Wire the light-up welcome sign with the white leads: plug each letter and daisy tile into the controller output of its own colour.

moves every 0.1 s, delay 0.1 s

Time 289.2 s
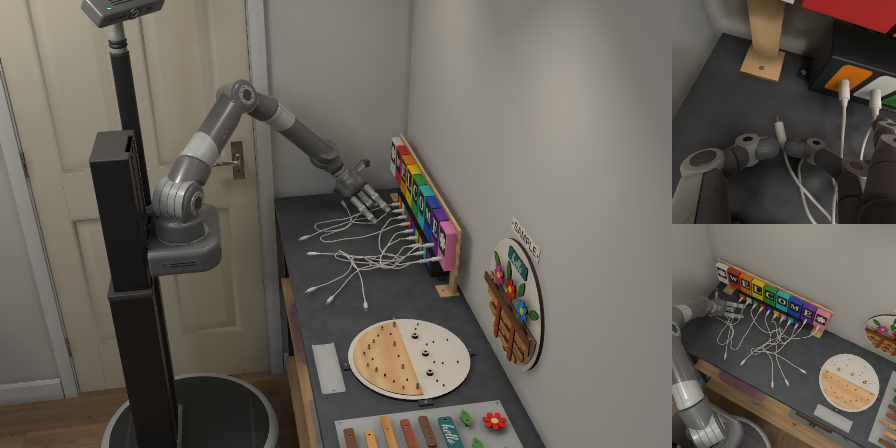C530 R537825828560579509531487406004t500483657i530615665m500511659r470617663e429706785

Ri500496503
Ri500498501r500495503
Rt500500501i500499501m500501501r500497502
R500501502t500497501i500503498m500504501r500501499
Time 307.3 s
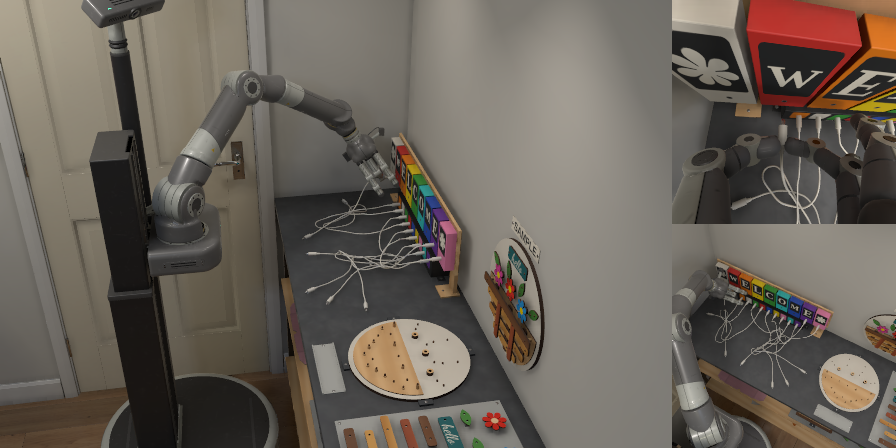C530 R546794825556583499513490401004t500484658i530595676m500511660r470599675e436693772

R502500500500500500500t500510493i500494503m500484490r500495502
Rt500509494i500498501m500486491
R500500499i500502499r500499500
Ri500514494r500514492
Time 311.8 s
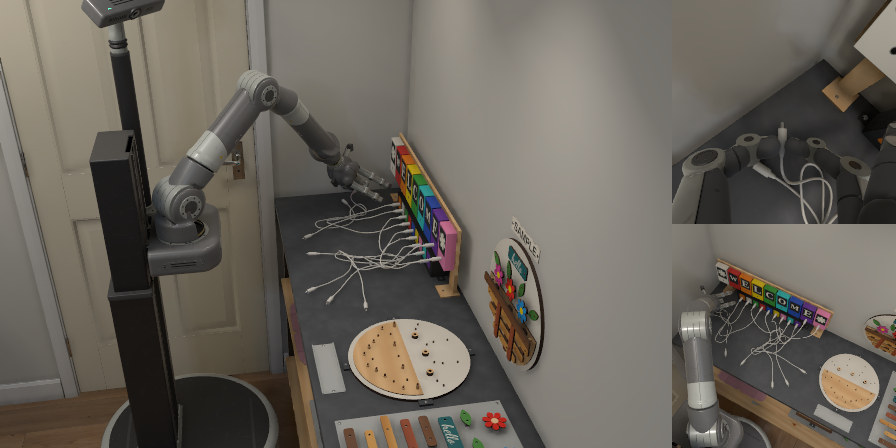C530 R523816843538580546585489449004t500484658i530627655m500511660r470626656e453692756

R507513504502493500500
R510512501501497500500
R510511500
R510510500
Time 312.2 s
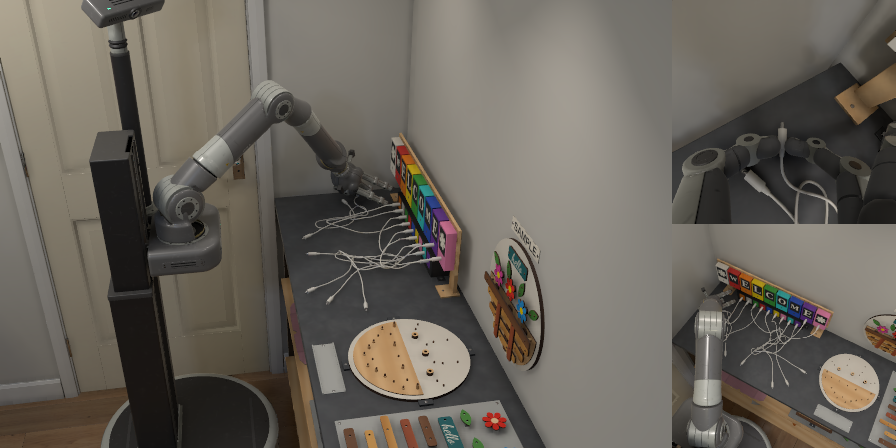C530 R526821844535579550589489455004t500484658i530627655m500511660r470626656e459697753

R506506499
R502502499
hold
hold
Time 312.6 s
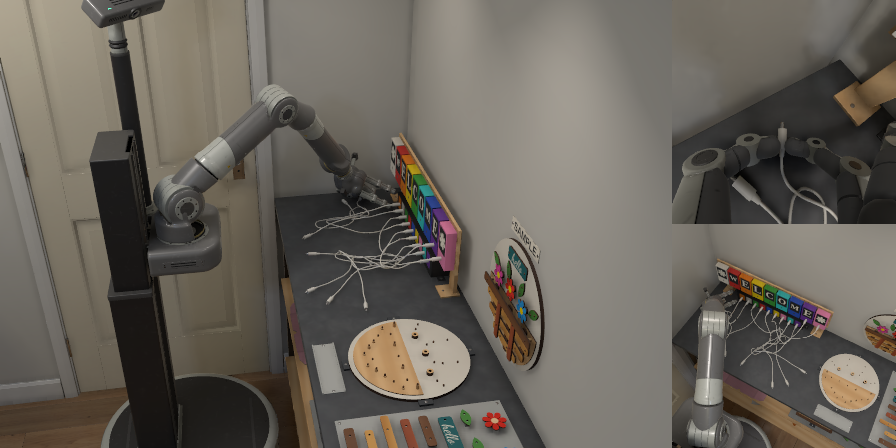C530 R528824844535579550589490455004t500484658i530627655m500511660r470626656e462700752

R500500501t500507496m500489494
Rt500502499m500496498
Rt500499500m500501500
Rt500498500m500502500
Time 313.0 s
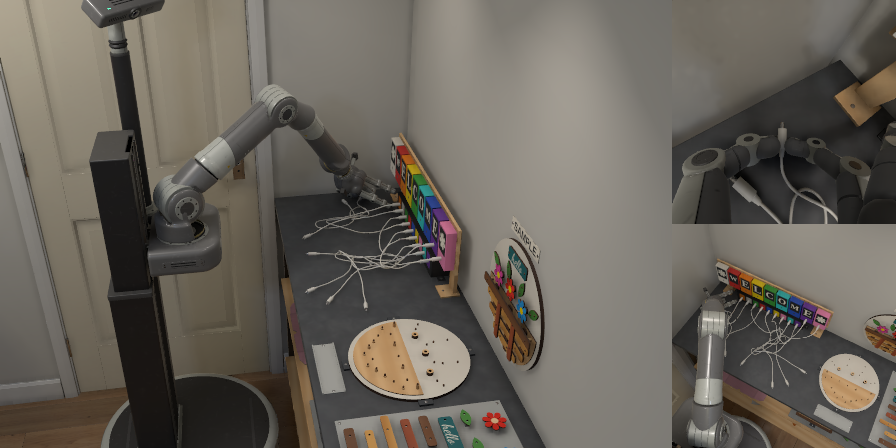C530 R528824844535579550589490455004t500483658i530627655m500511660r470626656e462700753

Rt500496500m500504500
Rt500492500m500509500
Rt500495500i500499501m500509500r500499501
Rm500506500
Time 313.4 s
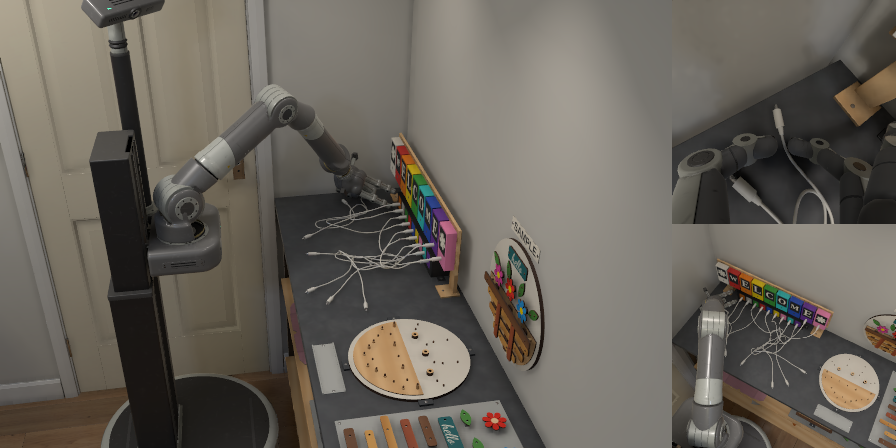C530 R528824844535579550589490455017t500477658i530626655m500518660r470626656e462700753

Ri500498501
Ri500499501
hold
hold
hold
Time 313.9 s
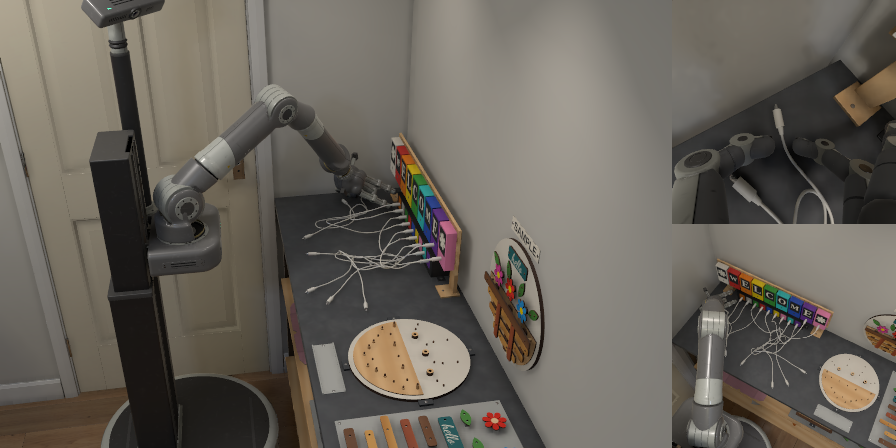C530 R528824844535579550589490455021t500477658i530625656m500521660r470625656e462700753

hold
R500500499
hold
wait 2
R502500506500499500500
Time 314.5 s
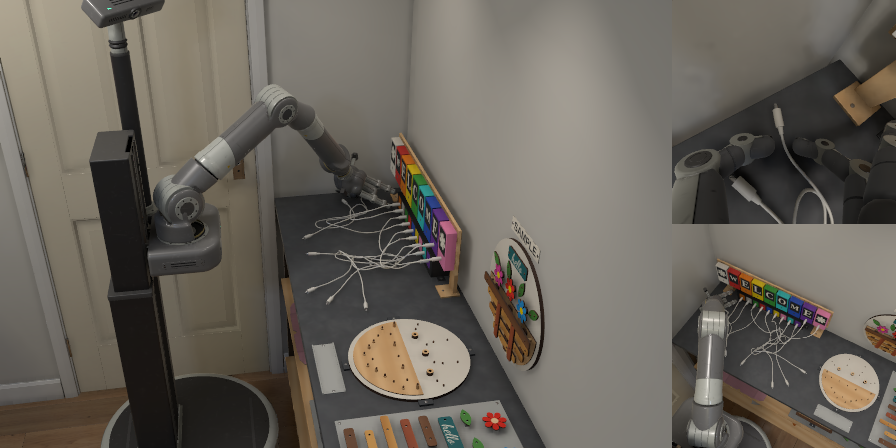C530 R528824844535579550589490455021t500477658i530625657m500521660r470625656e462700753

R503500511
R503501511500499500500
R501501509
R502502506500499500500
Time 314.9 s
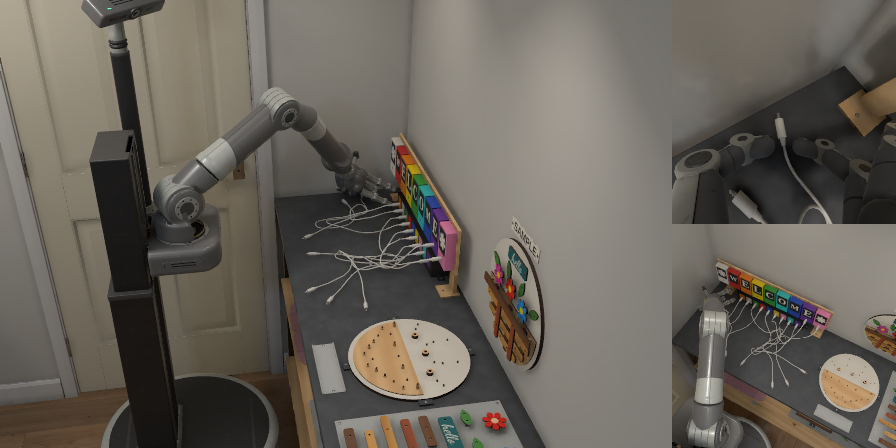C530 R529824848534580550589490456021t500477658i530625657m500521660r470625656e464702753

R501503504
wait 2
R500501500
R500501501
Rt500504500m500495499
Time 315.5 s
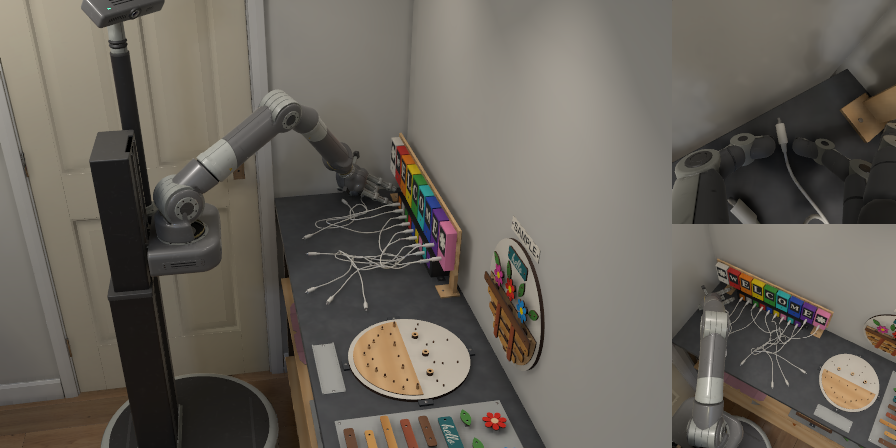C530 R530825850533580550590490457020t500477658i530625657m500521660r470625656e465704754

Rt500505500
R500501500m500495499
Rt500503500m500495500
R501501499t500503500m500496500
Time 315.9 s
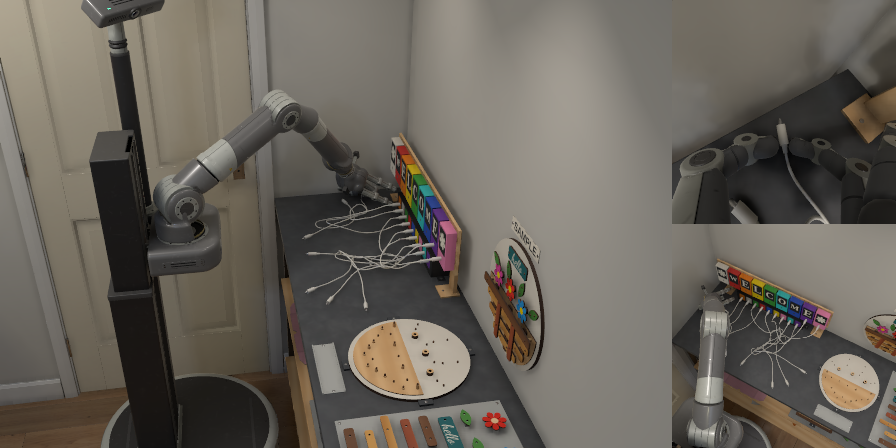C530 R529825850533580550590490457011t500481657i530625657m500516660r470625656e465704754

Rt500503500m500496500
Rt500503500m500495500
Rt500504500
Rt500505497i500498502m500490494r500496503
